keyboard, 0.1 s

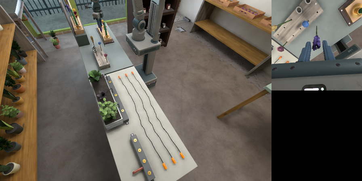R -318 566 1109, 0 100 0, 18 0 98, 29. Base. Camera 873, 3 83 55, 100 -4 0

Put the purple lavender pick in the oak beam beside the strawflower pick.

> a6 f1 w23 x1
